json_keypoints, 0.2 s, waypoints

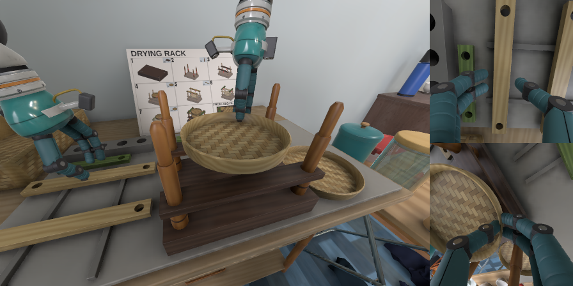R 452 -152 153, -23 14 -96, 83 -50 -27, 0, tips 0 -8 145, 12 6 146, -12 6 146. L 485 172 62, -1 -17 -99, -100 0 1, 39, tips 0 29 145, 12 -27 147, -12 -27 147. Base. Head -16 33. Camera 194 -24 264, 81 -23 -55, -27 -96 0
{"right": {"points": [479.2, -167.9, 268.2, 443.5, -146.6, 155.2, 460.0, -156.6, 149.9], "thumb": [0.0, -7.7, 144.5], "index": [11.5, 5.8, 145.9], "middle": [-11.5, 5.7, 145.9]}, "left": {"points": [486.3, 192.2, 180.3, 455.9, 171.8, 62.4, 514.5, 171.7, 61.8], "thumb": [0.0, 28.5, 145.4], "index": [11.5, -27.2, 146.8], "middle": [-11.5, -27.1, 146.5]}, "base": [0.0, 0.0, 0.000], "head": [-0.272, 0.579]}

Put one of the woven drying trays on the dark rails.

{"right": {"points": [474.9, -167.6, 255.9, 441.6, -147.8, 141.9, 458.6, -157.8, 137.0], "thumb": [0.0, 17.2, 128.6], "index": [11.5, -13.7, 134.7], "middle": [-11.5, -13.9, 135.9]}, "left": {"points": [486.0, 191.9, 180.5, 455.5, 171.4, 62.5, 514.2, 171.3, 61.9], "thumb": [0.0, 27.7, 145.7], "index": [11.5, -27.3, 146.7], "middle": [-11.5, -27.2, 146.5]}, "base": [-0.1, -0.1, 0.000]}
